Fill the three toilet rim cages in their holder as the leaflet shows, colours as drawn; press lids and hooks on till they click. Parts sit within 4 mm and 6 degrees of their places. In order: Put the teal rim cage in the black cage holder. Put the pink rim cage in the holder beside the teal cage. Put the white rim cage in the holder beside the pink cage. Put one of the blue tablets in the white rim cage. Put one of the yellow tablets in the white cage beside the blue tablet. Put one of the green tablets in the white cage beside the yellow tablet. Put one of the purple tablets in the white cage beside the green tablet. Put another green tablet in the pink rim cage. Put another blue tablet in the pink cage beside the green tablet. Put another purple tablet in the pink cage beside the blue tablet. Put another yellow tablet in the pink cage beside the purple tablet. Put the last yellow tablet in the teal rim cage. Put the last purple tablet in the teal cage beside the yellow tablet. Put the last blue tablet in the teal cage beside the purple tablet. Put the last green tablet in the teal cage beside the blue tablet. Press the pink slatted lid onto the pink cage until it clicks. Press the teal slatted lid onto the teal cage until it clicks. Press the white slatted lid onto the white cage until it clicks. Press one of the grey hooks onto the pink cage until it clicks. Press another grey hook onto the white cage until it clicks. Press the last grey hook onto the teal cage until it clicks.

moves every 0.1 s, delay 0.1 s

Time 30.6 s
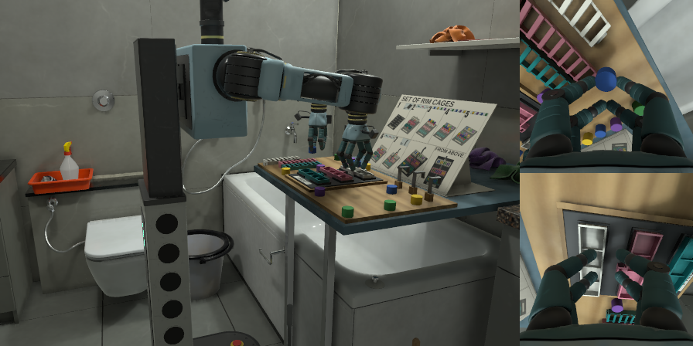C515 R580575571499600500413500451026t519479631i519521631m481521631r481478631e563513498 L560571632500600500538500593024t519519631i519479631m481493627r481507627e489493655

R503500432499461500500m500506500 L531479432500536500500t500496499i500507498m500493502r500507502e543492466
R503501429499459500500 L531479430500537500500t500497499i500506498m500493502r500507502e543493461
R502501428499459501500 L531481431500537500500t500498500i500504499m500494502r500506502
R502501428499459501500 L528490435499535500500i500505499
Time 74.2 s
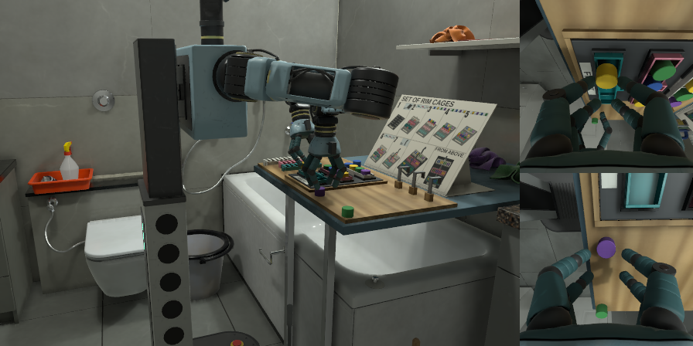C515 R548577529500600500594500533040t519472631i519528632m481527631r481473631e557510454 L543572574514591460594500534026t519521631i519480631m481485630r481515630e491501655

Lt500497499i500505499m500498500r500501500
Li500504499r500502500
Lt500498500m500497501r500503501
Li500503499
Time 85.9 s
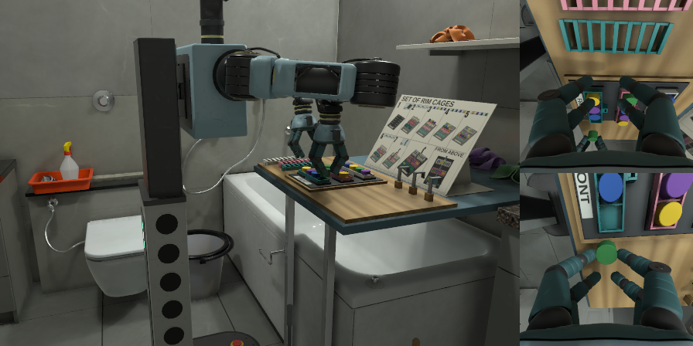C515 R553570539500600499596501529026t519480631i519521631m481514630r481484630e562507464 L544570594508597478594500535035t519525631i519474631m481475631r481525631e486495657

R497507524501497500500t500503499i500496499m500502500r500498500 L489505555491499496500
R498510510t500502499 L492508540494500497500
R499509502i500497499m500502500r500498500 L495510524497500498500
R500506499r500498500 L498510512
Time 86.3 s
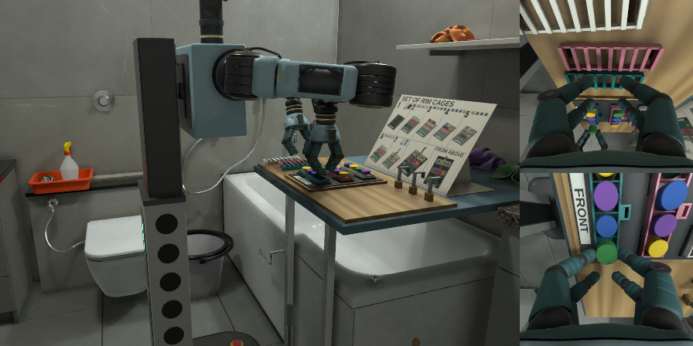C515 R552572550499600499594501533026t519480631i519522631m481516630r481482630e564508475 L540572615513593466593500535035t519525631i519474631m481475631r481525631e466500664

R500504498t500504499i500493498m500498499r500502499 L499509504500500500500
Rt500506498i500490497m500495498r500505498 L499506500
Rt500507498i500488496m500493498r500507498 L499503499
Rr500506498
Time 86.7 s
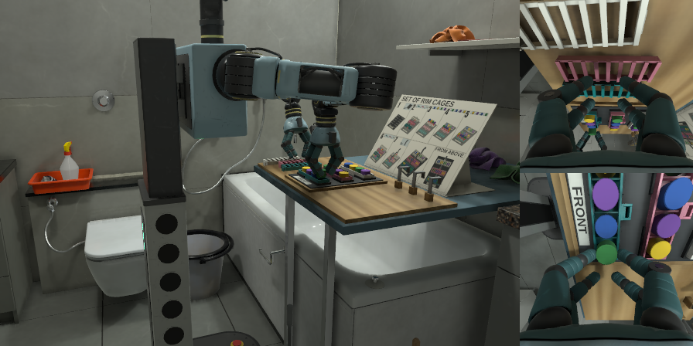C515 R552574550500600499594501533025t519480631i519521631m481514629r481484629e564509475 L540575618513593465594500535035t519525631i519474631m481475631r481525631e464502664

Ri500489497 L500500499
Ri500490497m500499500r500501500
Rt500505499i500492498m500502501r500498501
Rt500504499i500493498m500504501r500496501
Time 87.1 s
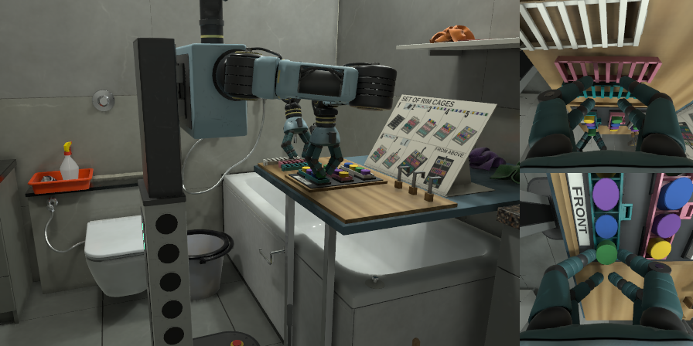C515 R552574550500600499594501533025t519480631i519521631m481510628r481488628e564509475 L540576618513593465594500535035t519525631i519474631m481475631r481525631e465502664

Rt500503500i500495499m500505502r500495502
Ri500496499m500505501
Ri500495499m500503501 L499499498
R500499498t500503499i500496499r500498500 L499499497
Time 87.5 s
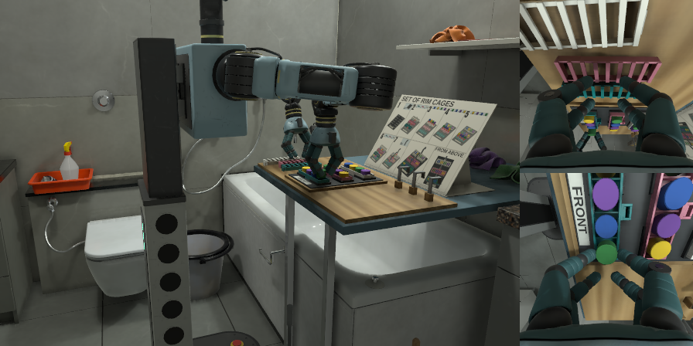C515 R552574550500600499594501533025t519480631i519521631m481515630r481484630e564509475 L540576618513593465594500535035t519525631i519474631m481475631r481525631e465502664

Rt500502499m500501500r500498500
Ri500497499m500502500
hold
Rt500504499i500493498m500498500r500502500
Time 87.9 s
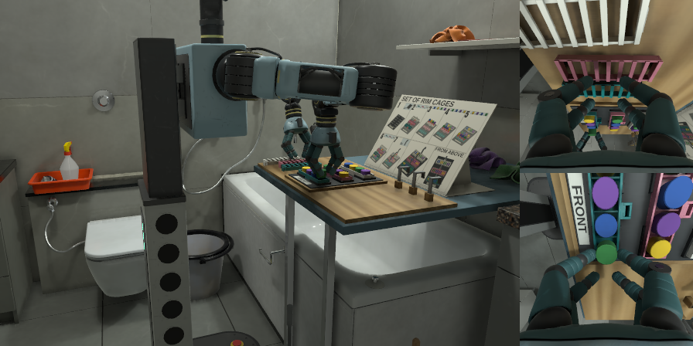C515 R552574550500600499594501533026t519479631i519522631m481516630r481482630e564509475 L540575617513593465594500535035t519525631i519474631m481475631r481525631e465502664

Rt500506498i500489497m500494498r500506498
R499500499t500508498i500487497m500492498r500508498 L500500499
R499502499t500507498i500489497m500494498r500505498 L501503499
R499504498t500506499i500491498m500498500r500501500 L501506500
R499507498t500504499i500493498m500502501r500497501 L501508500
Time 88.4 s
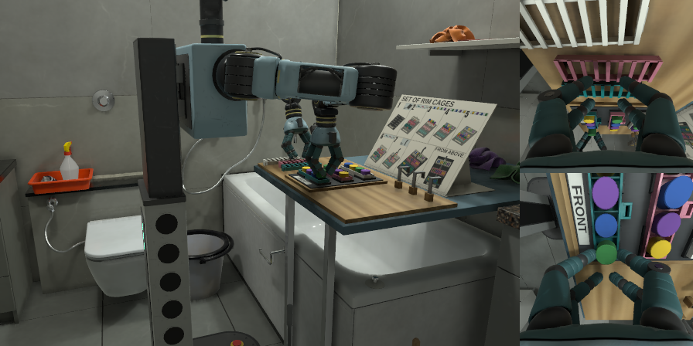C515 R552574550500600499594501533024t519480631i519521631m481510628r481488628e564509475 L540576617513593465594500535035t519525631i519474631m481475631r481525631e465502664

R499509499t500503499i500495498m500503501r500497501 L501507500
R499508499t500501500i500498500m500501500r500499500 L504504500
R499505499t500499500i500501500r500501499 L508502502
Rt500497500i500503500m500502500r500499500 L515501505
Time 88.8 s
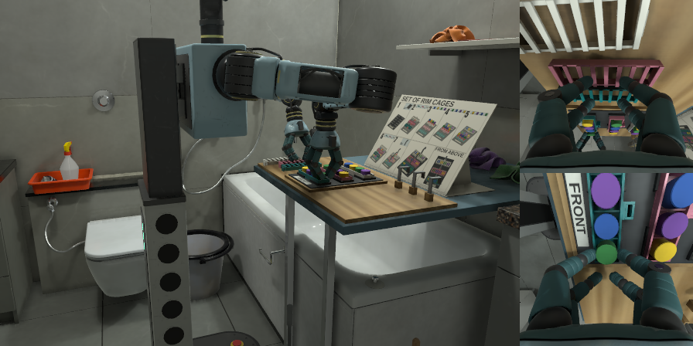C515 R552577550499600499594501533026t519480631i519521631m481512629r481486629e564510475 L541578618513593465594500535034t519524631i519474631m481475631r481525631e466503664

R500500499t500495500i500505500m500504500r500496500 L521500507
R502495499501503500500t500492499i500508499m500513501r500489501 L526500510
R505488498501506500500t500496500i500504500m500512502r500490502e500498497 L529500511t500502501i500501500e525498494
R510480495500513500500t500496500i500504500m500513502r500488502e500491494 L531500511
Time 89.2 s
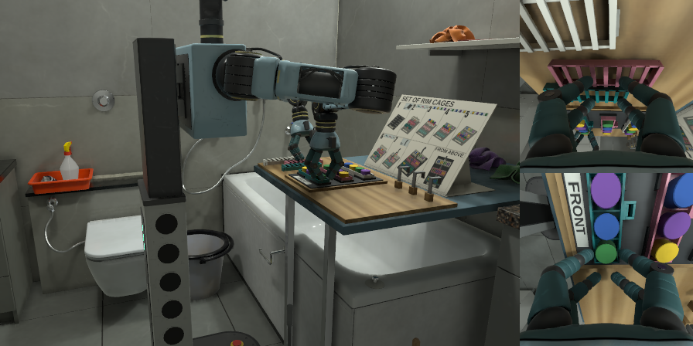C515 R552577550500600500594501533033t519476631i519525631m481514629r481484629e564510475 L546578620513593465594500535034t519524631i519475631m481475631r481525631e472503663

R516475493500521500500m500509501e500486490 L531499511
R524479491500532500500t500498500r500494501e499488489 L530499511
R531487488500541500500 L526500510
R537493487500548500500 L522500508
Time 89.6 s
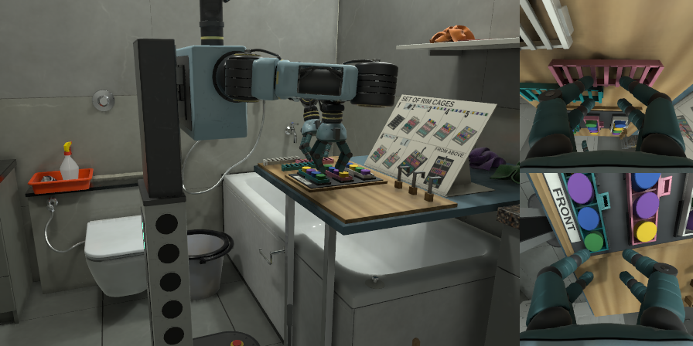C515 R557570548500600500599500510043t519471631i519529631m481528631r481472631e564507472 L558579624513593465594501535034t519525631i519475631m481475631r481525631e481502660

R540495486500552500500 L516499505t500502500
R542496485499553500500 L510495503
R541496485499553499500 L504490501t500502500
R541496485499553499500 L500488500501504500500
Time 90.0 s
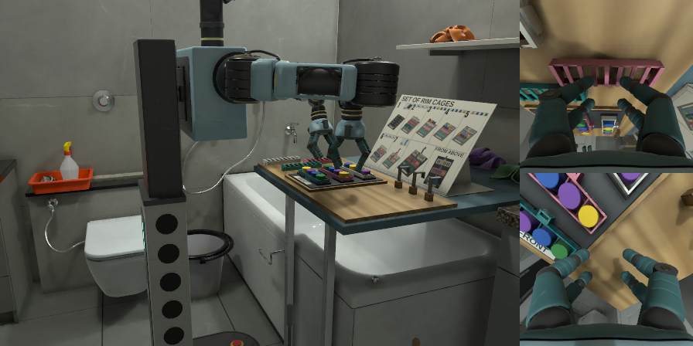C515 R571568543499600500588501452044t519470631i519530631m481530631r481471631e563506467 L565578627513593465594501535034t518525631i519475631m481475631r481525631e486503658

R540496485500554499500 L498490500502509500500t500506500i500494500m500494500r500506500
R541496485500554499500 L499493500504517501500t500505500
R541496485500554499500 L499497501506524501500i500493500m500494500r500506500
R542496485500554499500 L500499501508530501500t500503500i500495500m500495500r500505500
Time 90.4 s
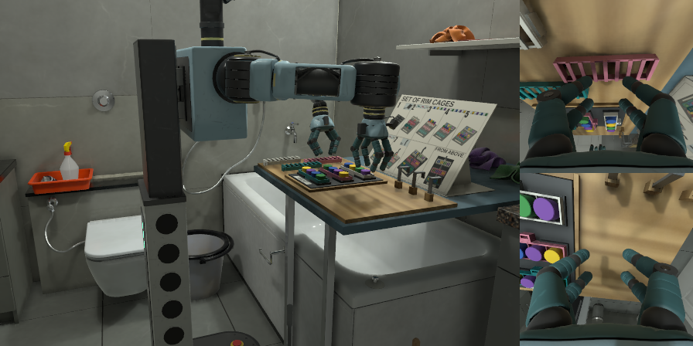C515 R583567539499600500548501413044t519470631i519530631m481530631r481470631e562507465 L565575627511593466596500529040t518529631i519473631m481473631r481527631e487502657

R541496485500554499500 L499500501508533500500r500503500
R541496485500554499500e503496509 L498500501509535500500
R541496485499553499500 L497500501509535499500
R541496486499553499500 L497499501509535498500
